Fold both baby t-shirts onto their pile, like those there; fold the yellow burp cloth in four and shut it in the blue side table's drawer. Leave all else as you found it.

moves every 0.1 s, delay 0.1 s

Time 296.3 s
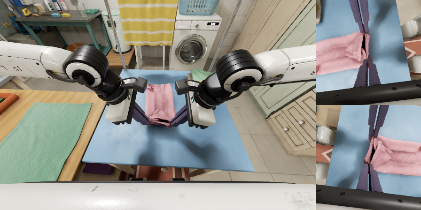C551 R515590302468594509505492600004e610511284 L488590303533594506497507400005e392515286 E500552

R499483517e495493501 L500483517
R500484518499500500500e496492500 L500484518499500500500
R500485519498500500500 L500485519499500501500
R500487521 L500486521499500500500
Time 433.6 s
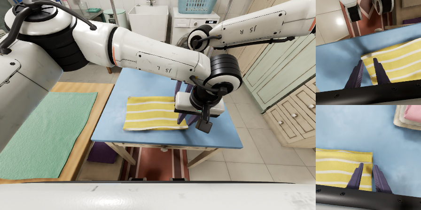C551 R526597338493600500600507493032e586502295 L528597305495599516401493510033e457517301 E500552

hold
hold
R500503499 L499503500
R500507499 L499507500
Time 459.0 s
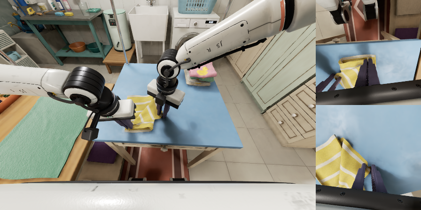C551 R504604319495600503585506448018e566495296 L469602302511598515401511497003e388525285 E500552

hold
R498502502500500501494
hold
R499502501
hold
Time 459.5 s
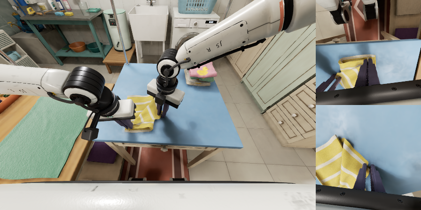C551 R504604320494600503585507448013e566495296 L469601302511598515401511498003e388525285 E500552

R499502501501500500494
R499502501501500500494
R500502500500500500495
hold
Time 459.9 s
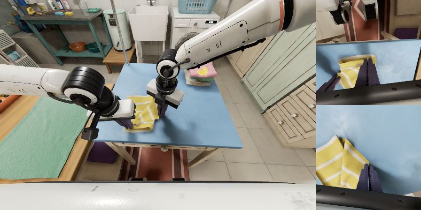C551 R503604320494600504585507448004e565495296 L469601302511598515401511497003e388525285 E500552

hold
hold
hold
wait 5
R499495501
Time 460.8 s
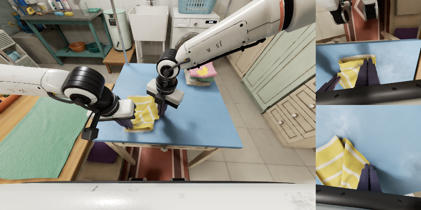C551 R503604320494600504585507448002e565495296 L469602302511598515401511497003e388525285 E500552

R496487502500500501500
R494483504
R493483505500499501500
R492484505
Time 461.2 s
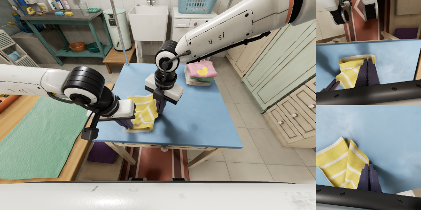C551 R501599321493600504585508449002e566493295 L469601302511598515401511497003e388525285 E500552

R490484506501499501500
R489485507
R487486508
R487488508500499501500
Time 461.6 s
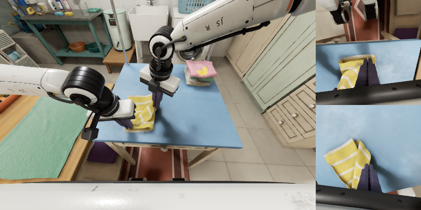C551 R497592324492600505586510450002e565492294 L469601302511598515401511497003e388525285 E500552

R487489508
R486491509501499501500
R485493510
R484494510501500501500
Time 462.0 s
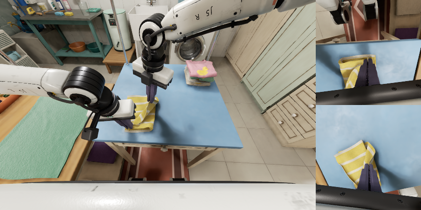C551 R491587328491599505587511451002e561493295 L469601302511598515401511497003e388525285 E500552

R484496510
R485498510501499501500
R484500510
R484501510501499501500
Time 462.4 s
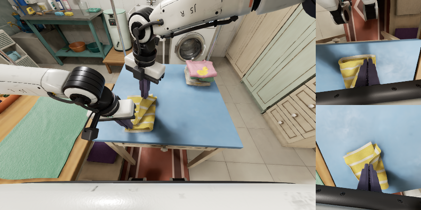C551 R484586332489599506587512452002e555495296 L469602302511598515401511497003e388525285 E500552

R485503510
R486505509501500502500
R486507509
R486509509501499501500
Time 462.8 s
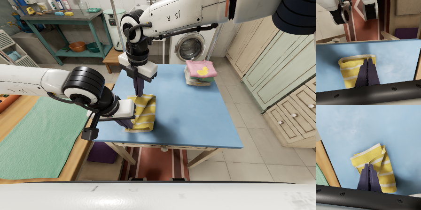C551 R477587336487599507587514452002e549499297 L469601302511598515401511497003e388525285 E500552

R487510508
R489511507501499501500
R490513506
R491514506
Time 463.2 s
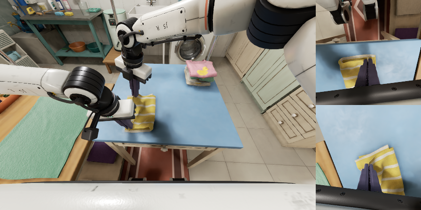C551 R472592340487599507587515454002e544504298 L469601302511598515401511497003e388525285 E500552

R492513505501499501500
R496508503
R499503501500500501500
hold
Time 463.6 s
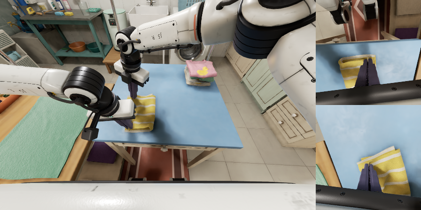C551 R469596341486599508588516455002e540509299 L469601302511598515401511497003e388525285 E500552

hold
R498505503 L499500500
R495510505
R494511504 L499501500
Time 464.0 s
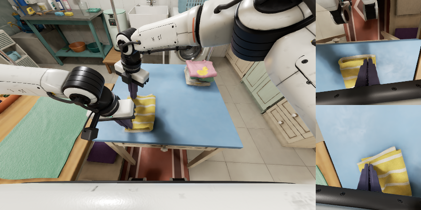C551 R468598342485599507587516454002e540510300 L469601302511598515401511497003e388525284 E500552

R496508503501500500510 L499501500500500500510
R497505503501499501507 L498501500500500500506
R497501503501500501512 L498500500500500500511
R498500501500500500500 L498500500
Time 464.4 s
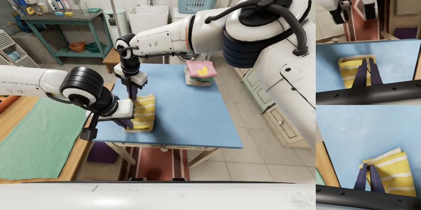C551 R466601343484598508588517455012e538513300 L469602302511598515401511497013e387525284 E500552

R497500501500500500507 L497500500500500500506
R495500502 L495500500
R494500503500500500515 L493500501500500500507
R493500503 L492499501
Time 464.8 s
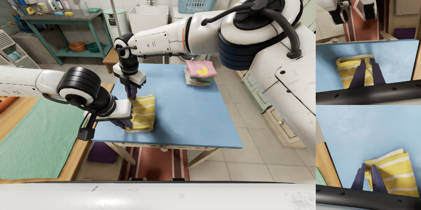C551 R465601344484598508587517455024e536514299 L467602302511598515401511497025e386525283 E500552

R493498503500500500503 L493498500500500500503
R495494503 L495494500
R497490502500500500503 L496490500500500500503
R497488501 L497488500
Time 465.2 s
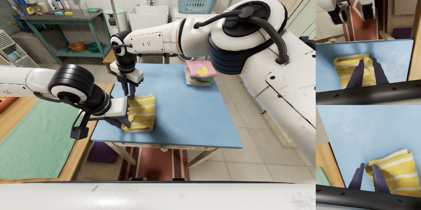C551 R462599345485599507588517455030e533516299 L464600303511598515401511498031e383525280 E500552

R498487501500499500500e501499500 L497488501
R505486500501495500500 L496487503499498499500
R512485500502491499504 L495486504499495498500
R514484500502489499500 L495486505499494498500
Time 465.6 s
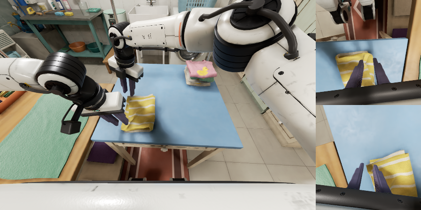C551 R463594345484598508590517460034e534515299 L462594303512598515401513495031e382523278 E500552

R515485499501489499500 L495485505498494498504
R517486499501489499500 L495487506498494498500
R518487498501489499504 L494488506498494498505
R521489498502489499500 L494490507498492498500e496495494
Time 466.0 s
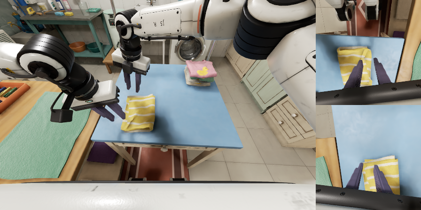C551 R470587345485599508596517476038e542509300 L460588306514598513402516486036e379521274 E500552

R525492497502488498500 L494493508498489497500e497496494
R528494497501487498500 L494494509497488497500
R530496496501487498504 L493495509497489498500
R530496496501488498500 L493495509497489498503
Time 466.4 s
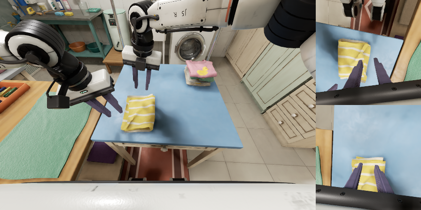C551 R482583344485599508599515495042e553505300 L457584309516598512407519469036e378520272 E500552

R530495496501488498500 L493495509497488497500
R530495496501487498500 L493496509498488497500
R530495495501487498504 L493496509498488498500
R530495496501488497500 L494495509497488498500
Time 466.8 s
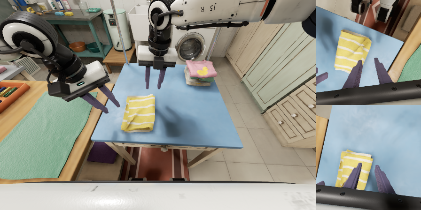C551 R495581342487599507598512515046e566502299 L454582313518598511415521452039e376520270 E500552

R530496496501488497500 L493495509497488498500
R530496496501487498500 L493496509497488498503
R530495496501487498504 L493495509497489497500
R530495496501488498500 L493495509498489497500
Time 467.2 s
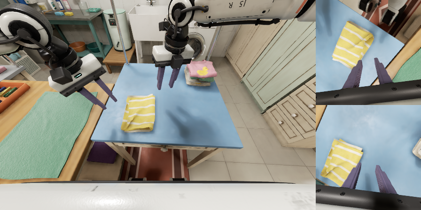C551 R509579340488599507593509534050e578501297 L451580317519598510426521436039e376520269 E500552

R528496496501489498500 L494496508498489498500
R517498497501493498500 L497497505498493499500
R506499499 L499499502
hold
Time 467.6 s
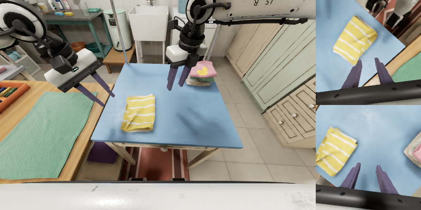C551 R518578339490599508588506547050e587501293 L449579320521597509435521427042e375521268 E500552

hold
hold
hold
L501500506498495500500
L502500512495490499500
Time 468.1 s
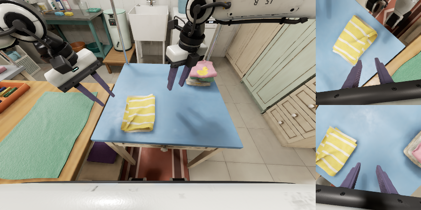C551 R518577339490599507588505547050e587501293 L449579320521597509436521426042e375521269 E500552

L503501514494488499500e510494512
Re499497499 L502500513494488500500
L502499513494488500500
L502500513494487499500
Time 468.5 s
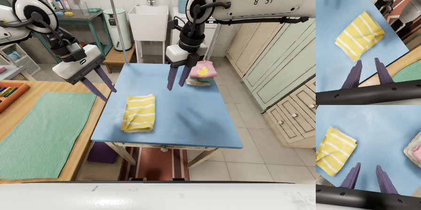C551 R518578339490599507588505547050e587500293 L450579326521598504451514414042e379519274 E500552

L502501514495487499500
L502500514495488500503
L502500513494488500500
L503500513494488499500
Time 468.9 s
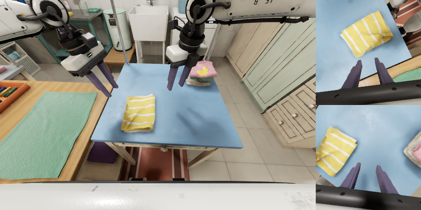C551 R518578339490599507588505547050e587500293 L451579333521598499469506405042e384518279 E500552

L502500514495488499500
L502500514495488500500
L502500513494488500500
L502500512495489499500
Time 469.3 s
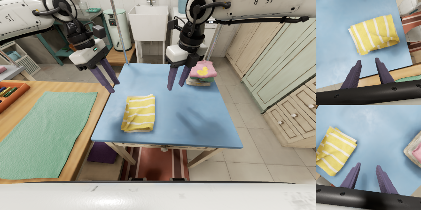C551 R518578339490599507588505547050e587500293 L452579339523597494487497401045e389518284 E500552

L501500508497493499500
hold
L501500500
hold
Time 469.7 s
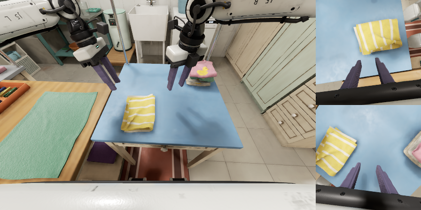C551 R518578339490599507588505547050e587500293 L452579341524597492496492400045e391518286 E500552

hold
B494500500
B482500500
B469500500
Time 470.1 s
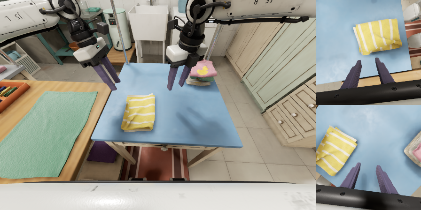C551 R518578339490599507588505547050e587500293 L452579341524597492496492400045e391518286 E500552

B457500500
B448500501
B443500501
B440500500
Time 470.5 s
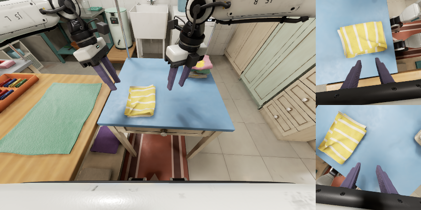C551 R518578339490599507588505547050e587500296 L452579341524597492496493400045e391518289 E500552

B439500500
B441500500
B447500500
B455500500
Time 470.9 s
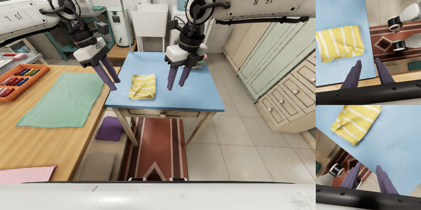C551 R518577339490599507588505547050e587500297 L452579341524597492496493400045e391518289 E500552

B465500501
R500501501 B476500501
B489500500
hold
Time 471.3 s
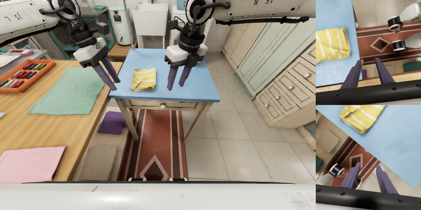C551 R518577339490599508588505547050e587500294 L452579341524597492496493400045e391518287 E500552

hold
hold
hold
hold
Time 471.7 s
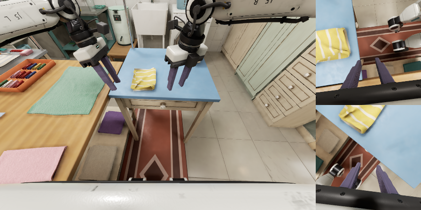C551 R518578339490599507588505547050e587500293 L452579341524597492496493400045e391518286 E500552

hold
R499509499503505503503
R498517497506510505505
R499520496506511506500
R498520496506511507506
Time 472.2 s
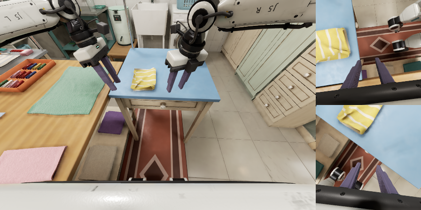C551 R518582339487598513591507540051e590500292 L452579341524597492496493400045e391518286 E500552

R498520496506511507500
R498520496506511507503
R498520496506511507500
R498520496506511506500
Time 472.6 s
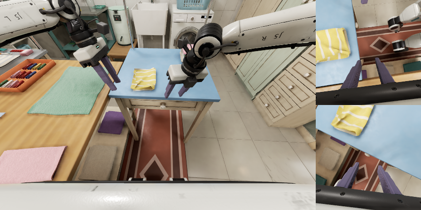C551 R517591337480595525596514525060e595502291 L452579341524597492496493400045e391518286 E500552

R497520497506511506500
R496520499506511507500e498506504
R495521502505509506500e497509506
R494522505504506504503
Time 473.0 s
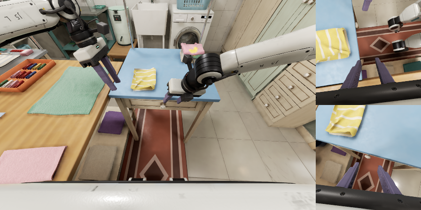C551 R516600336476590537597522510060e596504291 L452579341524597492496493400045e391518286 E500552

R494523507503505504500
R493522509503505504500
R492522510504505504500
R492522510504506504500e494525509
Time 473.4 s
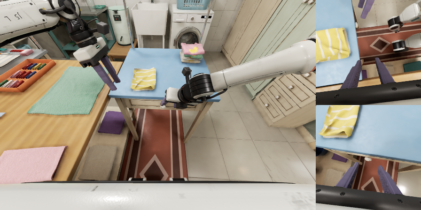C551 R513610339474586544596528503063e593513295 L452579341524597492496493400045e391518286 E500552

R493522510503506505500e495525507
R494521509503505504500e495525506
R496513505
hold
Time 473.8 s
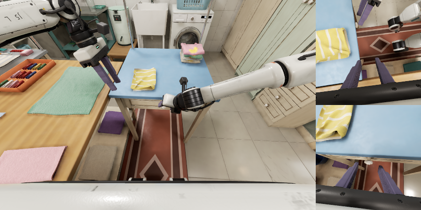C551 R510620343473582550594534496063e591525299 L452579341524597492496493400045e391518286 E500552

hold
R500500500500500501500
R500500500
R500500499500500500500
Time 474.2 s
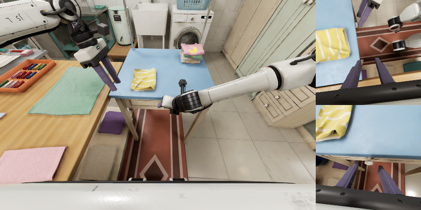C551 R509621343472582551594534496063e591526299 L452580341524597492496493400045e391518286 E500552

hold
R500501501500500500494
R499505504
R497510506500500500489
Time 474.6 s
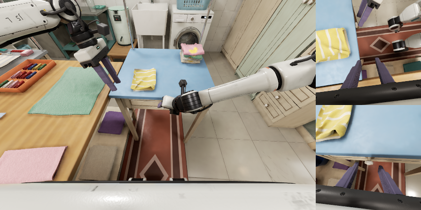C551 R509621343472581551594534496063e591527299 L452580341524597492496493400045e391518286 E500552

R496512508
R496512508500500500494
R496512508
R497512507500500500494e492507503
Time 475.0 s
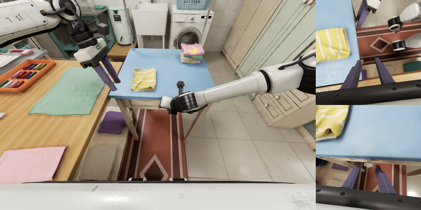C551 R508626346472582551594534496046e588531300 L452579341524597492496493400045e391518286 E500552

R497510506e493504503
R497507505
R499503503
hold
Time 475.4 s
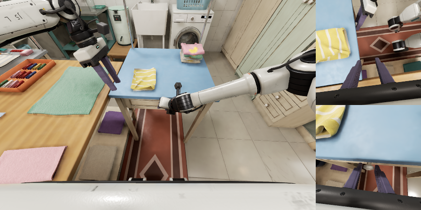C551 R506630349472582551594534496040e585533301 L452579341524597492496493400045e391518286 E500552

R500500500
R500500500500500500460
hold
hold
R500500500
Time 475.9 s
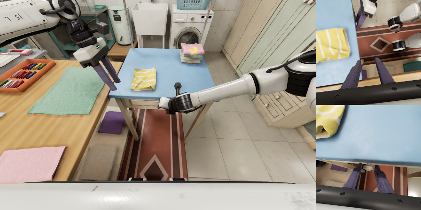C551 R506630349472582551594534496040e585533301 L452579341524597492496493400045e391518286 E500552

hold
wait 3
R500500498
R500500496
R500500493
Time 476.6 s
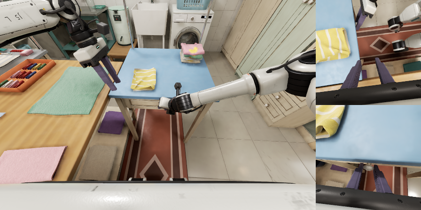C551 R506630349472581551594534496032e585533301 L452579341524597492496493400045e391518286 E500552

R499500490498499500500
R499500487
R499500486498499500500
R499500483497499500500
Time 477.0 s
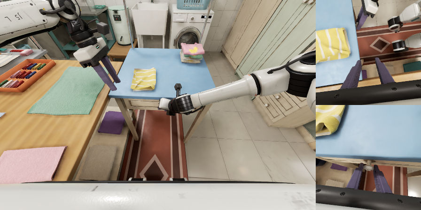C551 R506630347472582550594534496032e586533301 L452579341524597492496493400045e391518286 E500552

R499500481497498500500
R499500479496498500500e502495500
R499500478496498500500e502495500
R499500476496498500500e503497499
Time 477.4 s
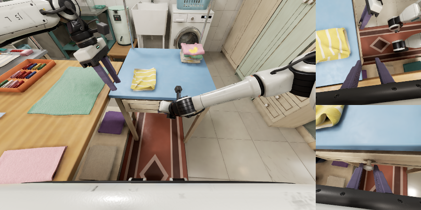C551 R506631341471584547594534496032e587533301 L452579341524597492496493400045e391518286 E500552

R499500475496498500500e502497499 Le500501500
R499500475496498500500e502497499
R499500474496498500500e502497499
R499500472495498500500
